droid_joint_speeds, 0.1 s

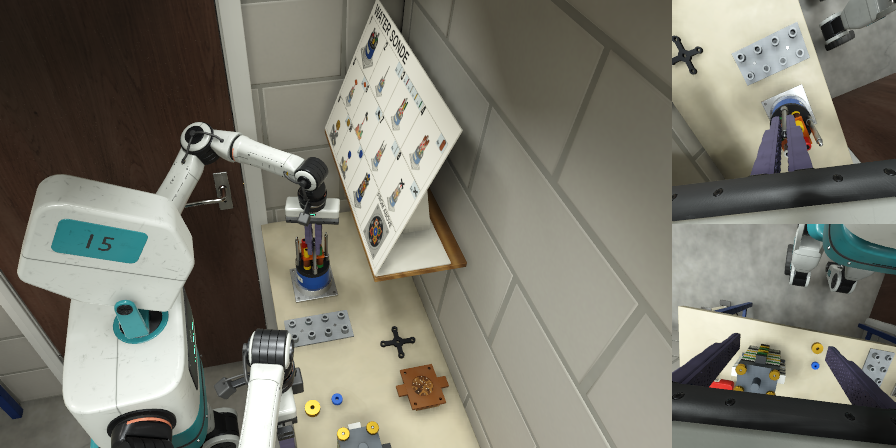R joints 139 52 -100 124 -49 97 -108, 295 -195 262, 0 0 -100, 0 100 0, 128. L joints 130 46 -118 96 -64 91 -65, 462 264 206, 0 0 -100, -95 30 0, 9. Torso joints 341. Base. Camera 280 -642 1254, 18 67 -72, 97 -25 1

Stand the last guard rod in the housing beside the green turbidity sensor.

[0.00, 0.00, 0.00, 0.00, 0.00, 0.00, 0.00, 0.00, 0.00, 0.00, 0.00, -0.01, 0.00, 0.01, -0.01, 1.00, 0.000, 0.000, 0.000, 0.00]
